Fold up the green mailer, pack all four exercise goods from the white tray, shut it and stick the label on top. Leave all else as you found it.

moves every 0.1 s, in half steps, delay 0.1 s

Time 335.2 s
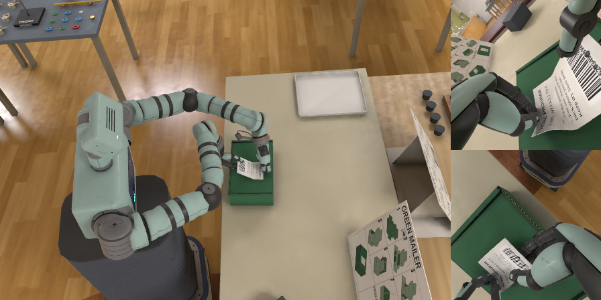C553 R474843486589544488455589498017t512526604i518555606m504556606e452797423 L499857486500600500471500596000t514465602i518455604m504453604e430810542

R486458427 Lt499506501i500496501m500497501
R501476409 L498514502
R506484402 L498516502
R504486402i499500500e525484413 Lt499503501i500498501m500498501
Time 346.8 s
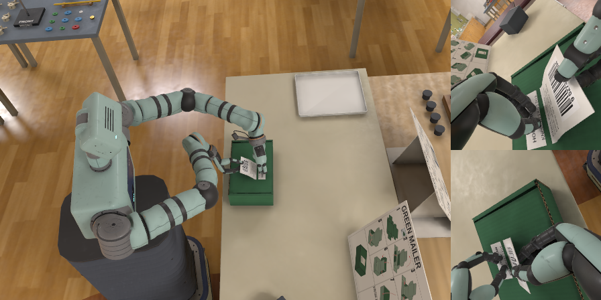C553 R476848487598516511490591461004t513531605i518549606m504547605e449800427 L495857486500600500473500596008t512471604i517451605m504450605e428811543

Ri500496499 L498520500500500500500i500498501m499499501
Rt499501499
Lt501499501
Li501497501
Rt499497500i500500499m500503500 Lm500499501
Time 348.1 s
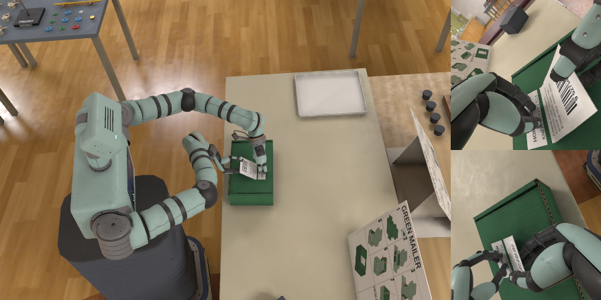C553 R476847487598516511490591461018t512524604i518555604m504554605e449800427 L495856486501600500473500596009t513471605i518449605m503451605e428811543

hold
Ri500500501 L498520500i500499501m500498501
Lt500496499i500501500m499500500
Ri500499501 Lt501491497i499505498m500502499
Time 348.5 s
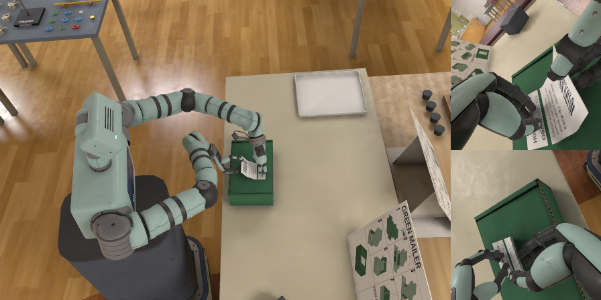C553 R477847487598516511490591461018t513524604i518556605m504554605e449799427 L495857486501600500473501596009t513472604i518450605m504452605e428812543

Lt501485495i499508497m500504498
Lt502484495i499509497
R500500500 L497520504t501490497
R500500502 L497520506i500505499
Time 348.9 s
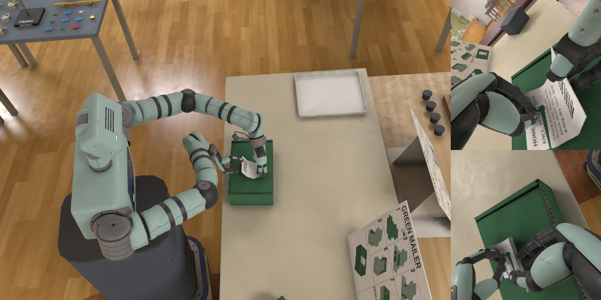C553 R477847487598516511490591461018t513524604i518555606m504554605e449799427 L495857485501600499473501596000t513462601i517454603m504455603e428812543

Lt501496498i500504499
L497522506t499509503i501496502m500494503
Li501495503
Lm500493503
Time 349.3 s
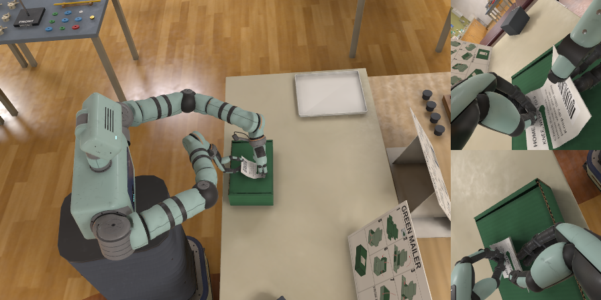C553 R477847487598516511490591461018t513524604i518555606m504554605e449800427 L495857485501600499472502596000t513463601i517454603m504455603e428812543

R498498500 Lt499510503i501494503m500493503
R494498501 Lt500510503i501493503m499493503
R492498501 L497522506t500511503i501492503m499493503
R490498501 Lt499511503i501491503
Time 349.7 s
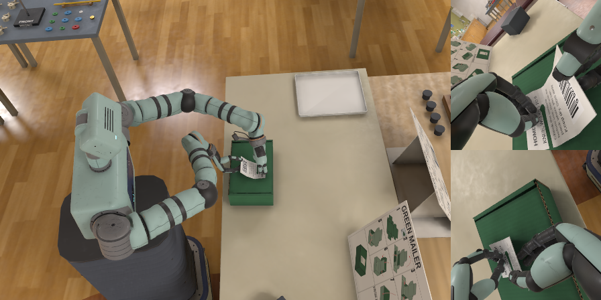C553 R476847487598516511490591461018t513524604i518555606m504554605e449800427 L495857485501600499472501596000t513466603i518454604m504452604e428812543

R490498501 Lt499511503i501491503m500494503
R492498499 Lt499512503i501491503m500494503
R492498499 L498522502i501490503
R492498499 L498522502t499512503
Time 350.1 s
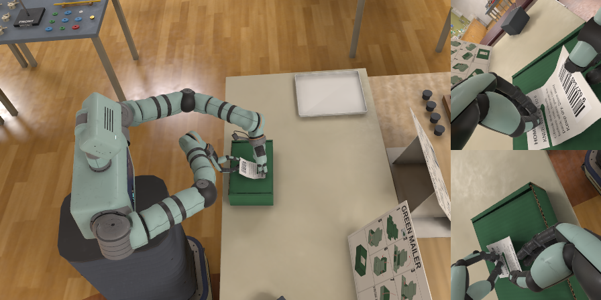C553 R473847488598516511490591461018t513524604i518555606m504554605e449799428 L495857485501600499472501596004t513468604i518453605m503451605e428812543

R490496499 Lt499512503i500489503
R490496501 Lm499494503
R494498499 Lt498513502i500489502
L498522502t498514502i500488502
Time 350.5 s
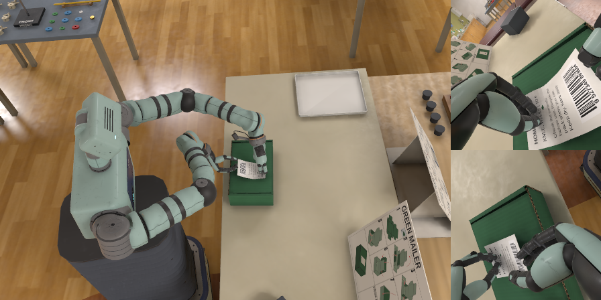C553 R471846488598516511490591461018t513524604i518555606m504554605e448799429 L495856486501600499472501596005t513469605i518453606m503450605e428812543

Lt498514502
Lt498514502i501489502
Rm500501500 Lm500494503
R497484495t500494500i500506500m500506500
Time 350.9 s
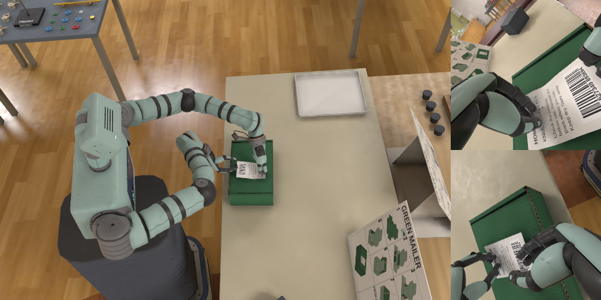C553 R471846488598516511490591461018t513524604i518555606m504554605e448799429 L495856486501600499473501596008t513470605i517450606m503450605e428812543

R492460487t500488500i500511500m500512500
R493450467500500502500t500484500i500515500m500515500 Li501491501m500495502
R496454443499500504500t500488500
R503462424501500508500 Lt498512501
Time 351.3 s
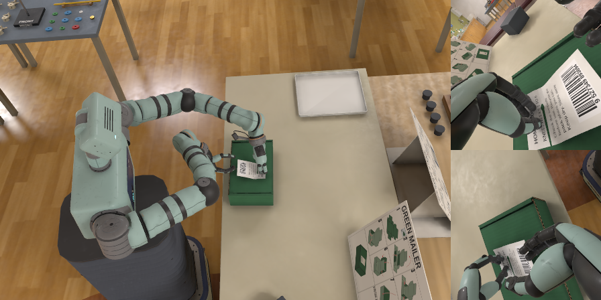C553 R469838483598517511489591461042t513512604i518566606m504567606e451794426 L495856486501600499473501596010t513472605i518448606m503450606e428812543

R509470410501500510500e540468421 Li500494501
R510476404501502510500e535474414 Lt498511501i500495501
R510476404501502510500e529472411 Li500496501
R510476404499502510500e524474406
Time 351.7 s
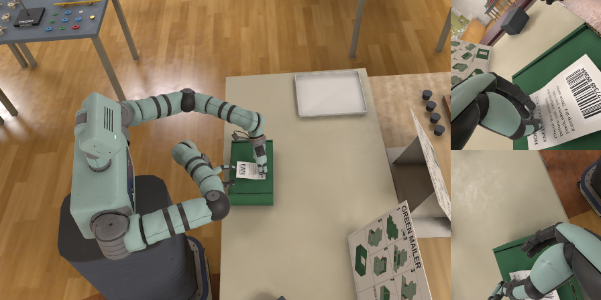C553 R470832463596523512483591461050t513508604i518570606m504570605e460786409 L495856485501600499472501596012t513473604i518447605m503450605e428811543

R510476402499502510500e516478401 Lt498509502i500497502
R510476404498502512500e509480398
R510476404498502512500e501484395 Li500498501
R512476405501502510500e492490390 L497522504t499507501
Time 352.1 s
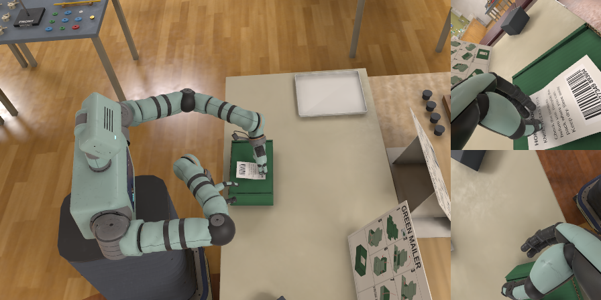C553 R472827442594531512476589461050t513508604i518570606m504571605e464781387 L495856485501600499472501596012t512474605i518449606m503449606e428812543

R512476405501502510500e480492388 Lt499506501
R506484430499502508500e482494418 Li500498501
R502492470 Lt499505501m500496502
hold
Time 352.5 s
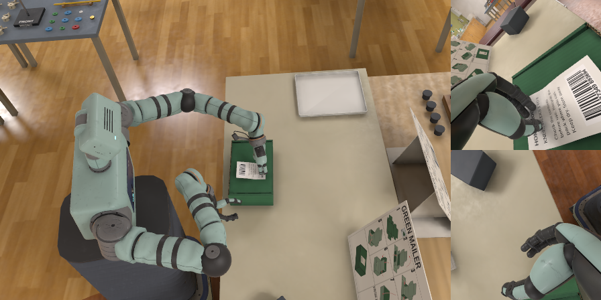C553 R473824424592537512470587462050t513508604i518570606m504571605e461779364 L495856485501600500472501596013t512474605i518449606m503449606e428812543

Lt499504501i500498501
Lt499503501i500498500m500497501
Lt499502501i500499500
hold
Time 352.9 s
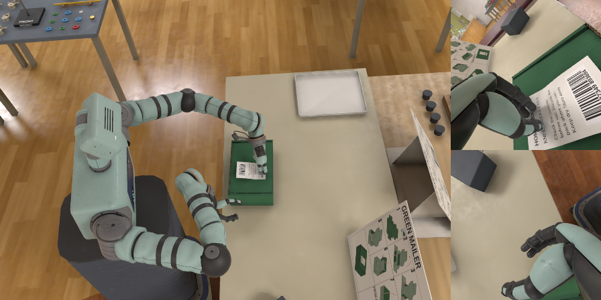C553 R473823424592537512470587462050t513508604i518570606m504571605e461779364 L495856485501600499473501596013t512474605i518449606m504449606e428812543

R502500502 Lt499502500m500498501
Li500500499
R502500502 Lt499501500i500501499m500499501
Lm500499501
Li500501500
L495520503t500499500i500501500m500500501
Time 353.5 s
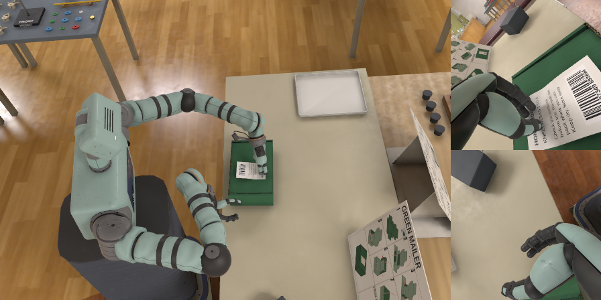C553 R473824425592537512470587462050t513508604i518570606m504571605e461779364 L495856485501600500473500596012t512474605i518449605m504449605e428812543

L485516506
L473514506i500501500
L467512505t502500500m500500501
L465508505t503501501
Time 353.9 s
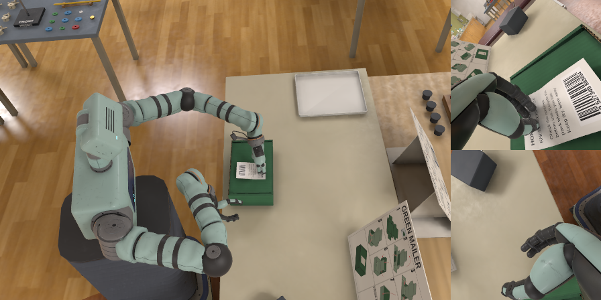C553 R474824425592537512470587462050t513508604i518570606m504571605e461779364 L493857486501600500472500596008t510471604i518450605m503450605e426812546

L465508505t504502501
L467508503t504502501
L469508504m500500501
L469508504t504503501
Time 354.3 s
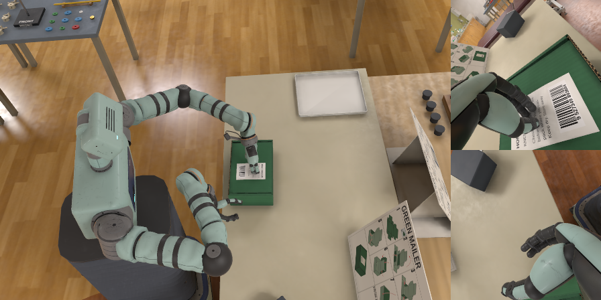C553 R474824425592537512470587461050t513508604i518570606m504571605e461778364 L487857486501600500472500596007t511470604i518451605m503450606e422812550

L469506504m500499501
L469508504
L469508504499500504500
L467508503
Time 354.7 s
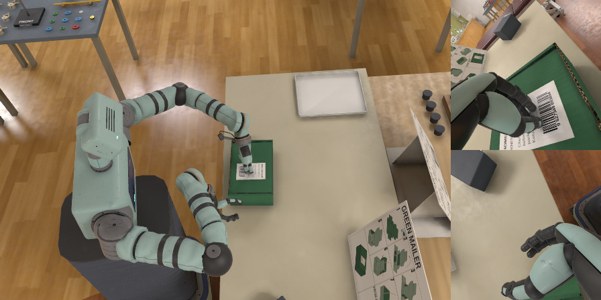C553 R474824425592537512470587461050t513508604i518570606m504571605e461778364 L481857487501600500472500596008t514471605i518450605m503451605e418812554

L467506503t501502500m500497501
L471508504
L482506501
Lt500502500
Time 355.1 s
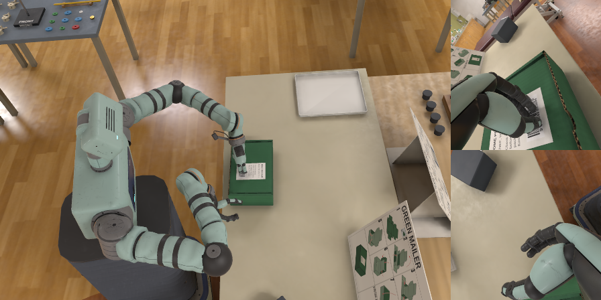C553 R474824425592537512470587461050t513508604i518570606m504571605e461778364 L475857488500600500472500596008t514471604i518450605m503451605e415812557

L496506501t500502501
Lt499502501
L496500501t499506501i500495500m500493501
L496478499t499513500i500489500m500486501
L497454504t499521499i500485500m500484500
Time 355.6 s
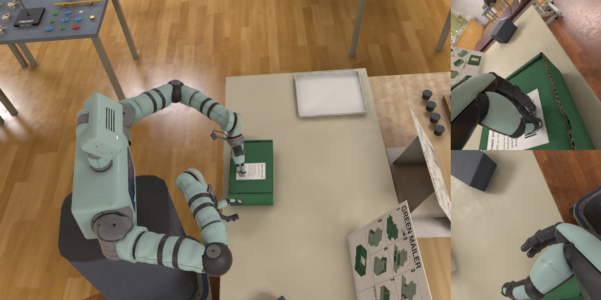C553 R474824425592537512470587461050t513508604i518570606m504571605e461778364 L474856488499600500472500596014t513474605i518448605m503447606e414812557

L497442520i500483500m500483499
L496446540m500490499
L495454564t500504500
L494464582
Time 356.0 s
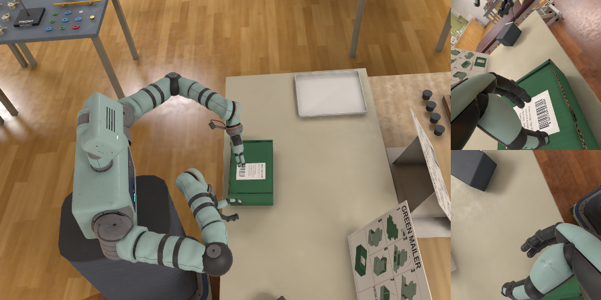C553 R474824425592537512470587461050t513508604i518570606m504571605e461778364 L474845495500600500473500596049t513492604i518431605m503430605e413805561

L495468588502500500500
L495468588
L493468588
L494468586
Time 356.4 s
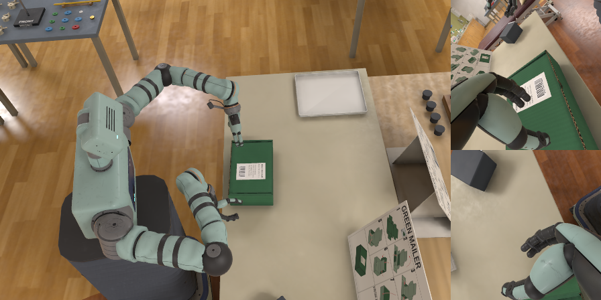C553 R474824425592537512470587461050t513508604i518570606m504571605e461778364 L473838514500600500472500596050t513492604i518430605m503429605e405798568

L494466586
L494468586
L496468586
L495470578
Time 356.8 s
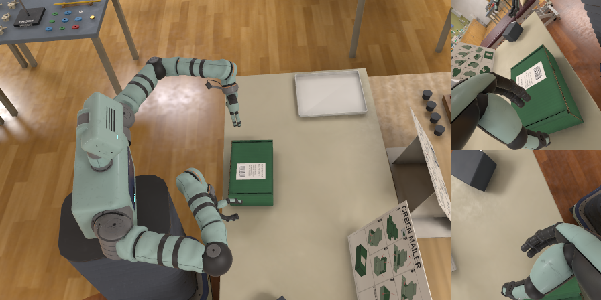C553 R474824425592537512470587461050t513508604i518570606m504571605e461778364 L472832534500600500472500596050t513492604i518430605m503429605e398793572

L496480544
hold
hold
hold
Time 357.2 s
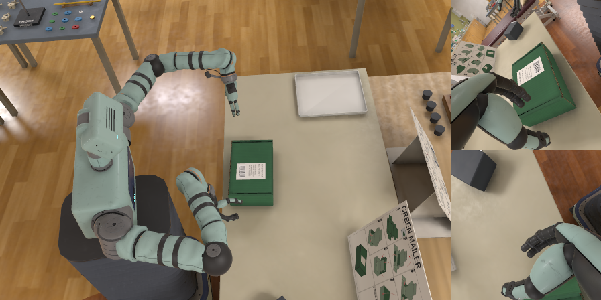C553 R474824425592537512470587461050t513508604i518570606m504571605e461778364 L472828543500600500472500596050t513492604i518430605m503429605e396790573

L498498498
hold
hold
hold
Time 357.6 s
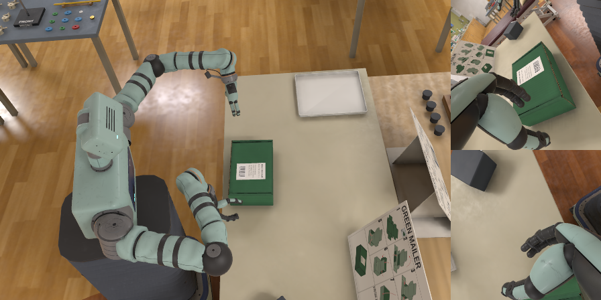C553 R474824425592537512470587461050t513508604i518570606m504571605e461778364 L472829543499600500472499596050t513492604i518430605m503429605e396790573

hold
hold
hold
hold
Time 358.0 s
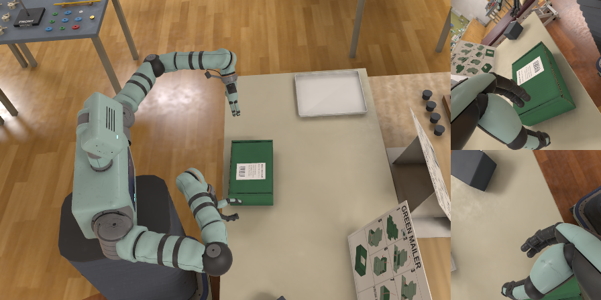C553 R474824425592537512470587461050t513508604i518570606m504571605e461778364 L472829543499600500472499596050t513492604i518430605m503429605e396790573

done
